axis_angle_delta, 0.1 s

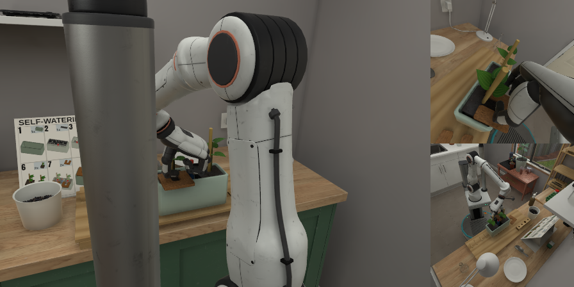R 554 138 164, 16 6 -99, 36 -93 0, 22, tips 24 36 154, 24 97 157, 8 62 104, -14 57 93, -30 55 84. Base. Camera -253 102 579, 93 -6 -35, -5 -100 5

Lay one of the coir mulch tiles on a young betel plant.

position: 0.1 0.0 0.3; rotation: -0.39 0.61 0.69 0.1; gripper: 2.1; thumb: 0.0 0.1 0.0; index: 0.0 -0.1 0.0; middle: 0.0 0.0 0.1; ring: 0.0 0.0 0.0; little: 0.0 0.0 0.0
base: 0.0 0.0 0.0
